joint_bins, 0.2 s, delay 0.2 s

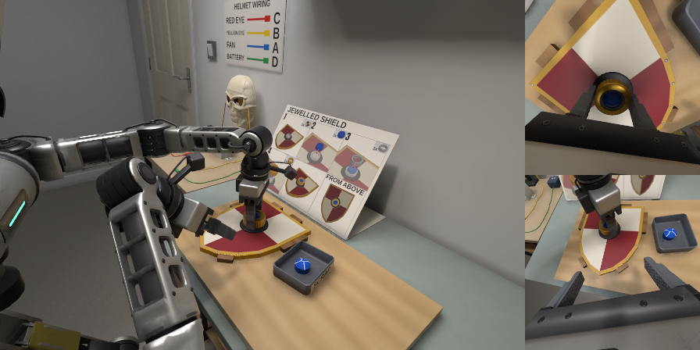R joints 67 26 -49 132 -127 101 48, 405 -24 135, 58 40 -72, 57 -82 0, 108. L joints 91 14 -82 62 -93 98 11, 547 73 54, 0 0 -100, -61 -79 0, 57. Torso joints 238. Base. Camera 315 -498 471, 36 83 -43, 92 -39 3

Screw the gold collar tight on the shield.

128 128 128 128 128 128 128 249 128 130 127 131 129 127 43 109 128 128 128 128
